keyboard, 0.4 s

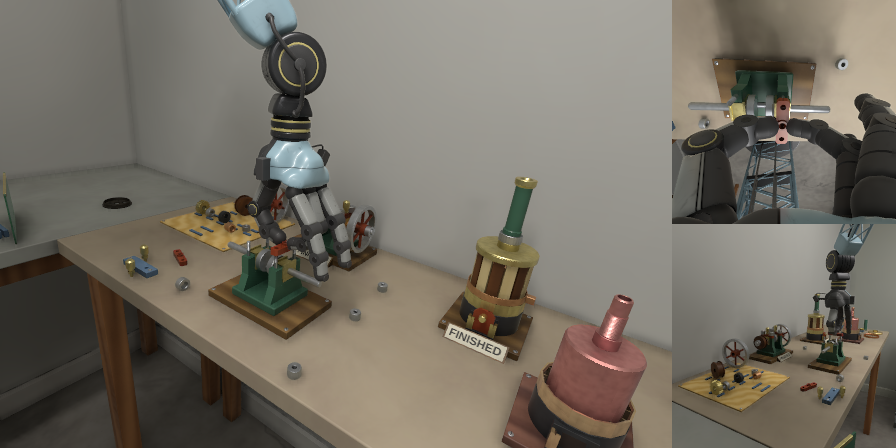R -58 268 577, 2 100 -3, 82 -3 -58, 8, tips 0 -18 158, 30 96 176, 0 13 160, -30 95 176. Base. Camera 1253, 3 36 93, 100 -9 0

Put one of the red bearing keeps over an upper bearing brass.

> f10 s1 x8
